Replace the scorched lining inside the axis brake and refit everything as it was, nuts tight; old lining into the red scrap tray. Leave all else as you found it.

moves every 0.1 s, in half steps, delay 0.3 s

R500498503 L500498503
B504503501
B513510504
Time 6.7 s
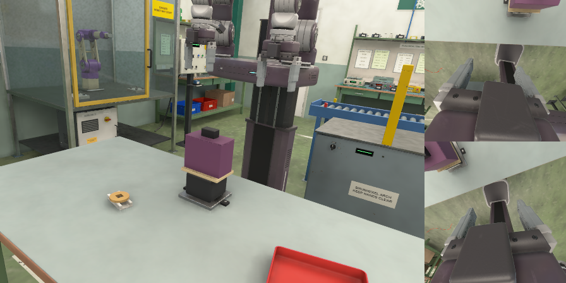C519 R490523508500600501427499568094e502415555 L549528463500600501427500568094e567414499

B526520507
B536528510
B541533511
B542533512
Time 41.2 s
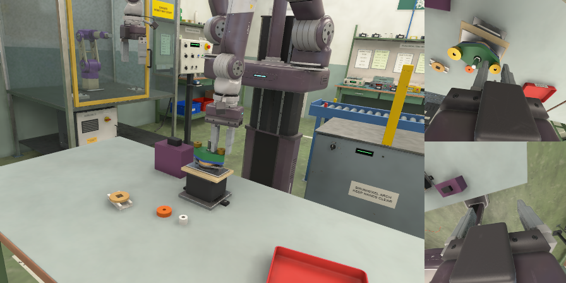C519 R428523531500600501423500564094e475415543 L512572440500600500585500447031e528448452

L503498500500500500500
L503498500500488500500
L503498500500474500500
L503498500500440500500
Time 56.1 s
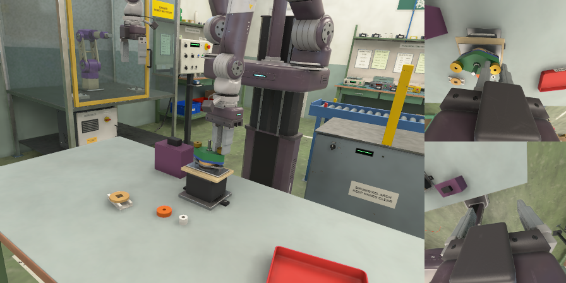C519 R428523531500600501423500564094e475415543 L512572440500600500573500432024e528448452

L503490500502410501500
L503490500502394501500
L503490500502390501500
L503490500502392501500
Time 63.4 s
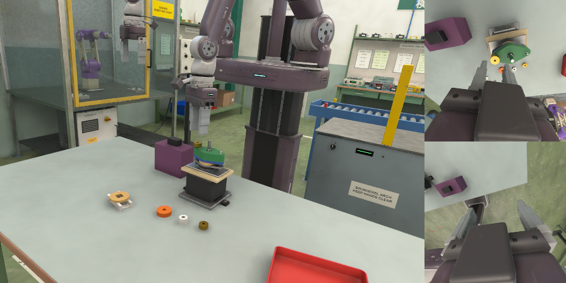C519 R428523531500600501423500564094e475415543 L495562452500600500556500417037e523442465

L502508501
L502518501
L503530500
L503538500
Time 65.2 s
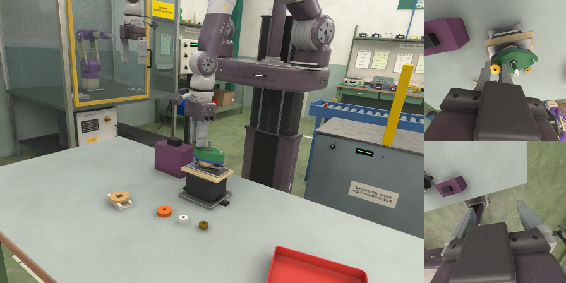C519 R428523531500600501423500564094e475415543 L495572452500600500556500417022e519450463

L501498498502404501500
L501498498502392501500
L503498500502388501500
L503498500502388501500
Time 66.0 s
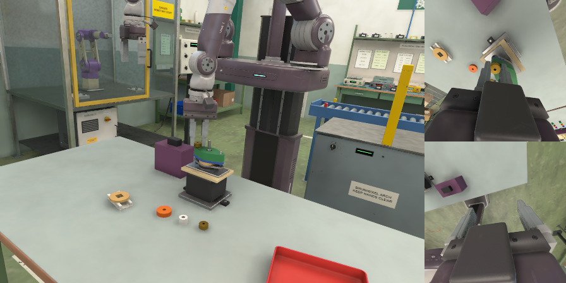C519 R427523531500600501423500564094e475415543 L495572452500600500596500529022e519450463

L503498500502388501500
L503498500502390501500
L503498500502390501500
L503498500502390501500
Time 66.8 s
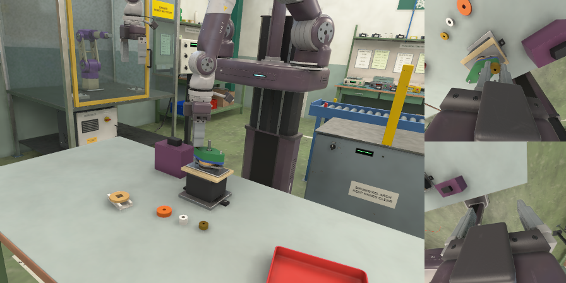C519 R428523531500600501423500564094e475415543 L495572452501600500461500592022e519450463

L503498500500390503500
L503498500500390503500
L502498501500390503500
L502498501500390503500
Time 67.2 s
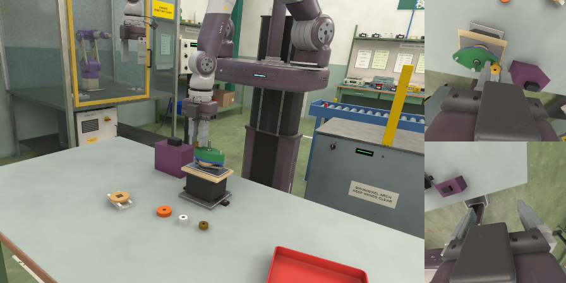C519 R428523531500600501423500564094e475415543 L495572452501600500406501533022e519450463

Re498502499 L502498501500388503500e495496496
L502498501500390503500
L502500501499390504500
L502500501499392504500
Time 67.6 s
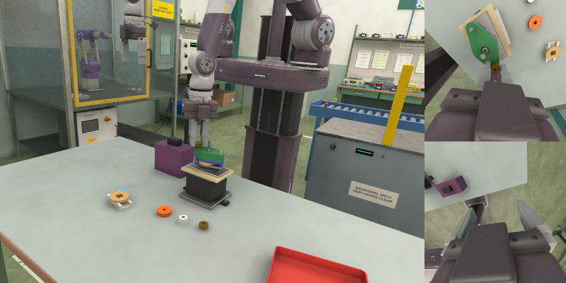C519 R428523531500600501423500564094e475415543 L495572452501600500412501452022e519450463

L502500501500390503500
L503500500499388502500
L503500500499396502500
L503500500499436502500
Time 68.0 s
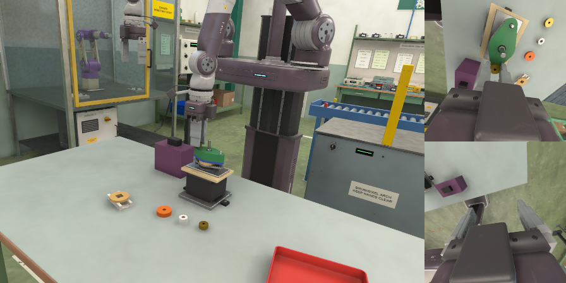C519 R428523531500600501423500564094e475415543 L495572452500600500476500403022e519450462

L503500500499478502500
hold
hold
L501500498499502502510
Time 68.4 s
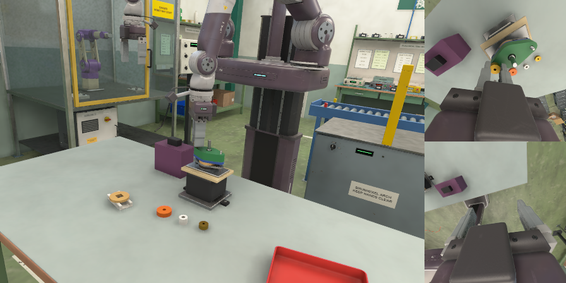C519 R428523531500600501423500564094e475415543 L495572452500600500526500403022e519450462

L501500498499512502509
L503500500499550502500
L502498501500590500500
L502498501500608500500
L503498500500608500500
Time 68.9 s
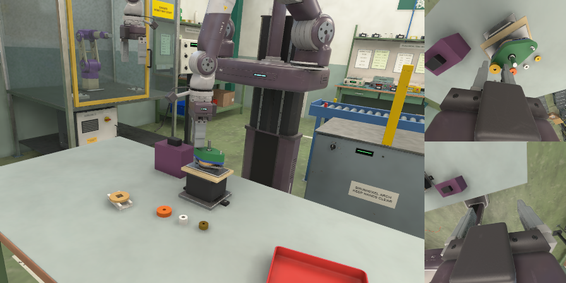C519 R428523531500600501423500564094e475415543 L495572452500600500518500402031e519450462

L503498500499610502500
L503498500499610502500
L504498501498610499500
L504498501498610499500
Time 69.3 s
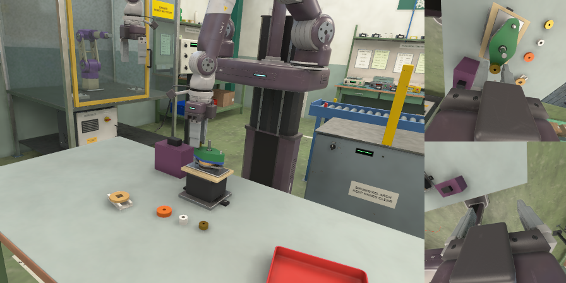C519 R428523531500600501423500564094e475415543 L495572452500600500443500418031e519450462

L502500501500610500500
L503500500500610500500
L503498500498608499500
L503498500498610499500
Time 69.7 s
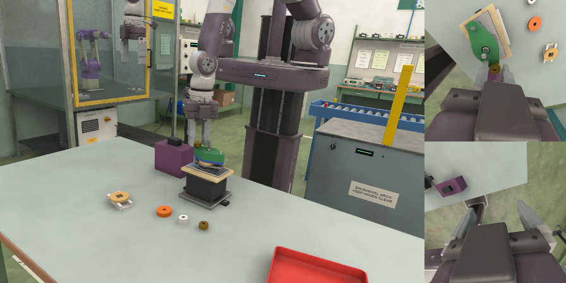C519 R428523531500600501423500564094e475415543 L495572452500600500401500488031e519450463

L503498502500610500500
L504498501500610500500
L503498500498610499500
L503500500498610499500
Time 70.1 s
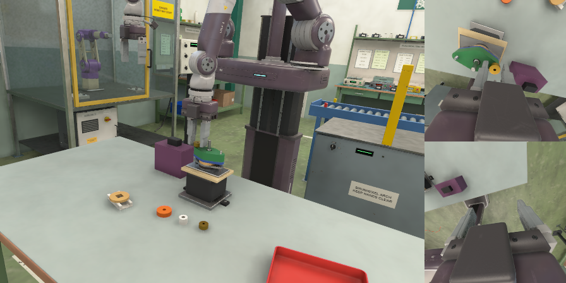C519 R428523531500600501423500564094e475415543 L495572452500600500424500565031e519450463

L502500501500610500500
L503498500499610502500
L503498500499608502500
L503498500498610499500
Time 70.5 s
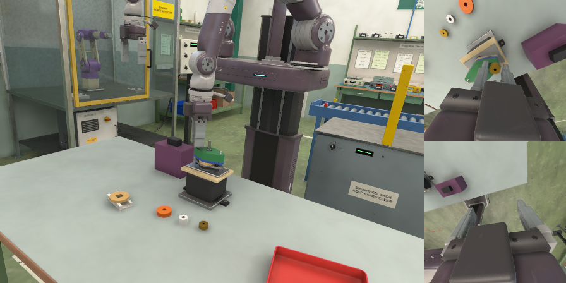C519 R428523531500600501423500564094e475415543 L495572452500600500498500600031e519450463

L503498500498610499500
L502498501500612500500
L503498500500612500500
L503498500499608502500
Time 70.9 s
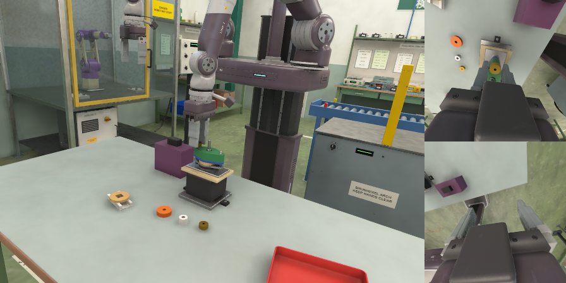C519 R428523531500600501423500564094e475415543 L495572452500600500572500570031e519450463

L503498500499610502500
L503498500498610499500
L502498501498610499500
L502500501499606502500
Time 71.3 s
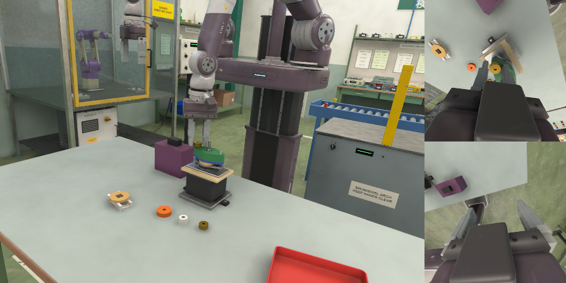C519 R428523531500600501423500564094e475415543 L495572452500600500600500494031e520450463

L503500500499576502500
L503498500500540500482
hold
L503498500500500500500
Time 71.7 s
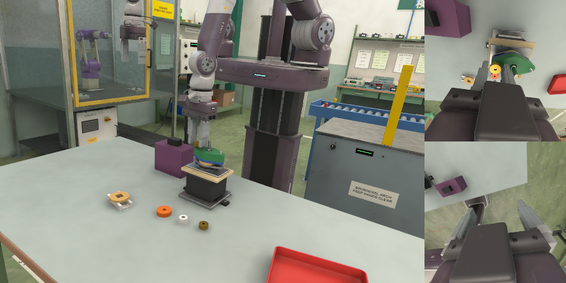C519 R428523531500600501423500564094e475415543 L495572452500600500566500425031e519450463

L503498500500488500500
L503498500500474500500
L503498500502440501500
L503498500502408501500
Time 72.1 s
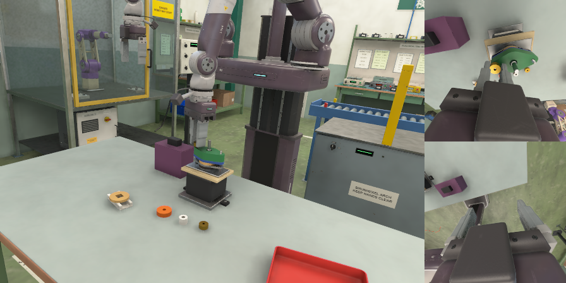C519 R428523531500600501423500564094e475415543 L495572452500600500559500419024e519450463

L503498500502394501500
L503498500502390501500
L502498501502390501500
L502498501502388501500
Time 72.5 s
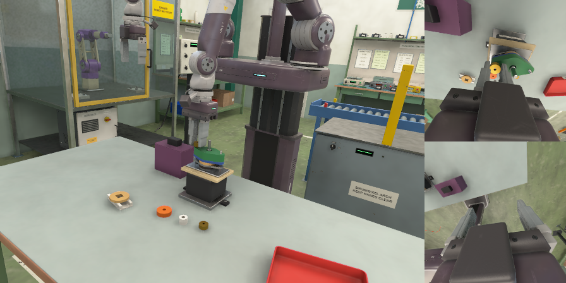C519 R428523531500600501423500564094e475415543 L495572452500600500591500459024e519450463

L502498501500388503500
L502498501500390503500
L502498501500390503500
L502498501500390503500
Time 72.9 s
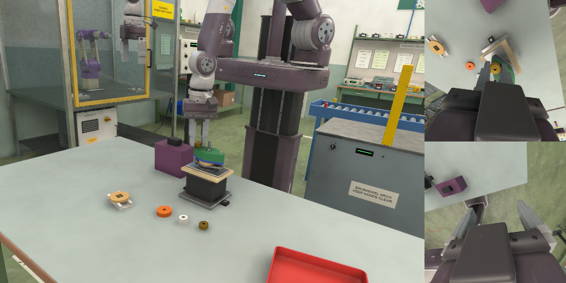C519 R428523531500600501423500564094e475415543 L495572452501600500592499540024e519450463

L502498501500390503500
L502500501500390503500
L502500501500390503500
L503500500500390503500
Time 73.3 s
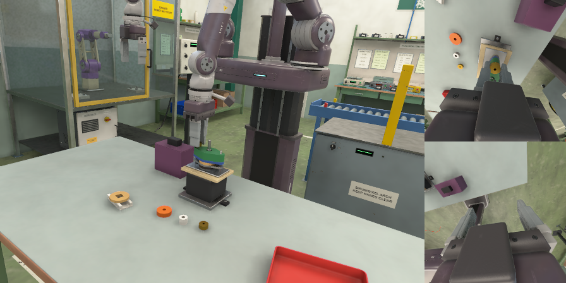C519 R428523531500600501423500564094e475415543 L495572452501600500532500595024e519450463

L501500498500390503500
L501500498500390503500
L501500498500390503500
L501500498500388503500
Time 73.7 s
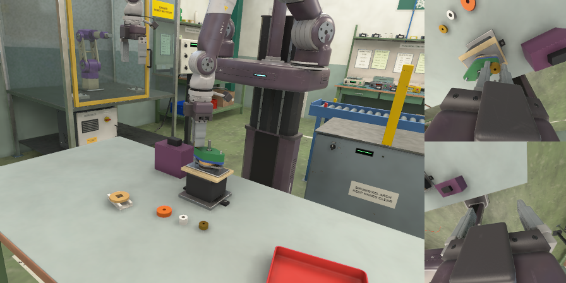C519 R428523531500600501423500564094e475415543 L495572452500600500451500587024e520450463

L501500498500390503500
L503500500500390503500
L503500500500388503500
L503500500500388503500
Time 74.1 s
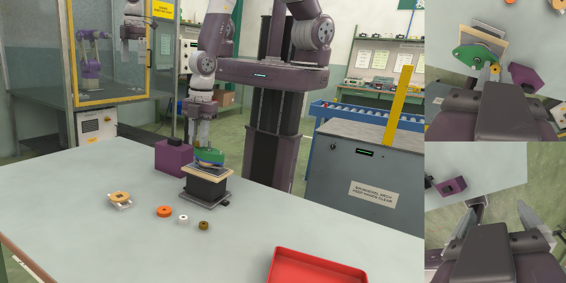C519 R428523531500600501423500564094e475415543 L495572452501600500403501523024e520450463

L503500500500390503500
L503500500500390503500
L503500500500388503500
L503500500500390503500
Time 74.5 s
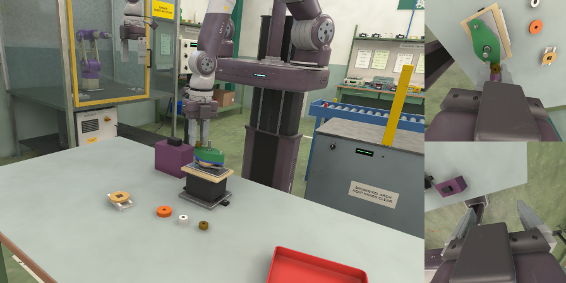C519 R428523531500600501423500564094e475415543 L495572452501600500418501443024e520450463

L503500500499390502500
L503500500500398500500
L503500500500434500500
L503500500499478502500
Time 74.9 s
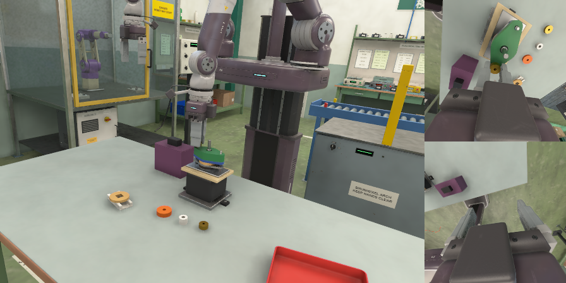C519 R428523531500600501423500564094e475415543 L495572452500600500487500401024e520450463

hold
hold
L503500500500502500510
L503500500500510500508
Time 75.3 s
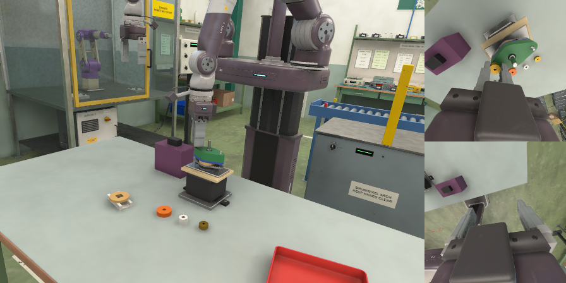C519 R428523531500600501423500564094e475415543 L495572452500600500526500403024e520450463

L503500500499550502500
Re500502500 L503498500499590502500e494496498
L502498501500606500500
L502498501500610500500
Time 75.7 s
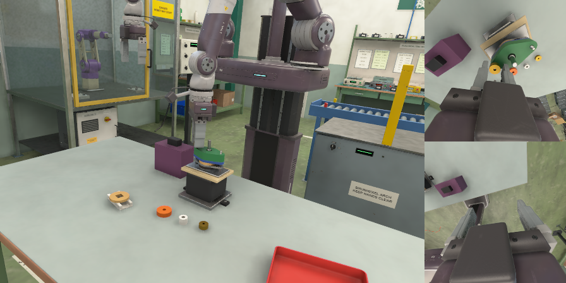C519 R428523531500600501423500564094e475415543 L495572452500600500510500401032e520450463

L503498500499610502500
L503498500497610500500
L503500500498610499500
L503500500500610500500
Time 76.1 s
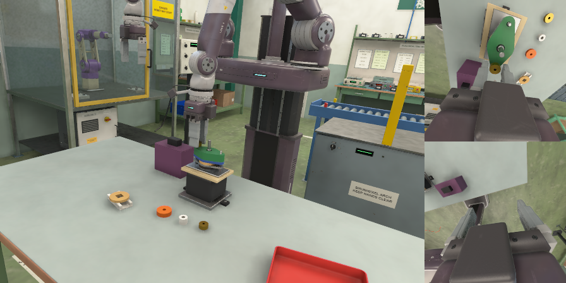C519 R428523531500600501423500564094e476416543 L495572452500600500434500425032e519450462

L503498500500610500500
L504498501498610499500
L503498502498612499500
L502498501500610500500
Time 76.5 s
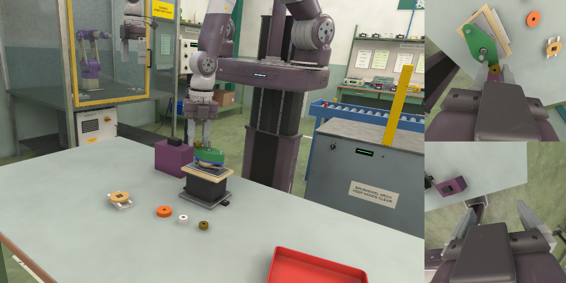C519 R428523531500600501423500564094e476416543 L495572451499600500400499497032e519450462

L503498500500610500500
L503500500498608499500
L503500500498610499500
L503498500500610500500
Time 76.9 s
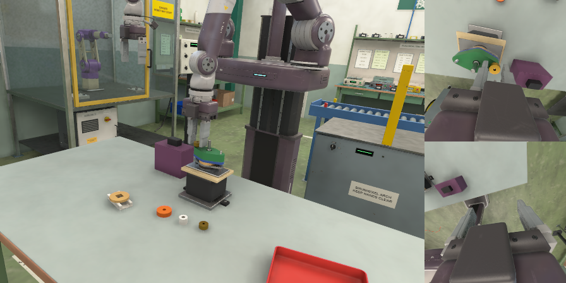C519 R428523531500600501423500564094e476416543 L495572452500600500431500573032e519450462

L503498500500610500500
L503498500497610500500
L502498501497610500500
L503498502500610500500
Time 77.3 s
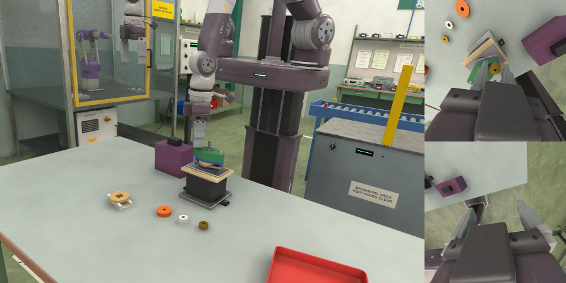C519 R428523531500600501423500564094e476416543 L495572452500600500507500600032e519450462

L503498500500610500500
L503500500500610500500
L503500500498610499500
L503498500497610500500
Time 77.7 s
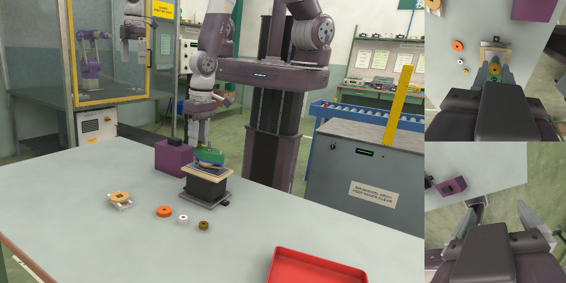C519 R428523531500600501423500564094e476416543 L495572452500600500579500562032e519450463

L502498501499610502500
L503498500500610500500
L503498500500610500500
L503498500500604500500
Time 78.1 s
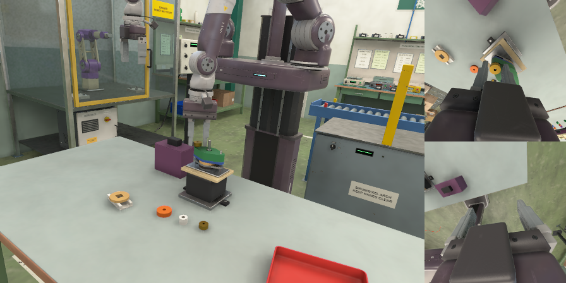C519 R428523531500600501423500564094e476416543 L495572452500600500599500483032e519450463

L503498500499574502500
L503498500499542502482
hold
L503498500500500500500
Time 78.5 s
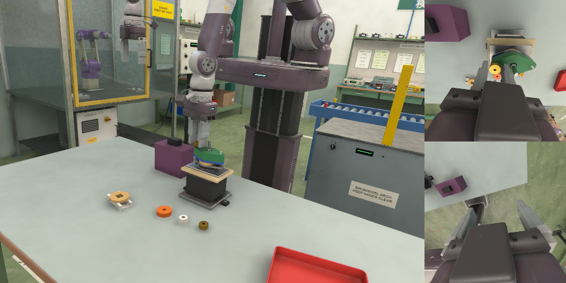C519 R428523531500600501423500564094e476416543 L495572452500600500563500422032e519450463

L503498500500488500500
L503498500500474500500
L503498500500440500500
L503498500500408500500
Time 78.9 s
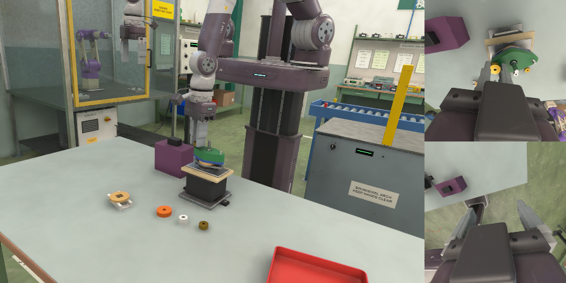C519 R428523531500600501423500564094e476416543 L495572452500600500560500420022e519450463

L503498500502394501500
L503498500502390501500
L502498501502388501500
L502500501502388501500
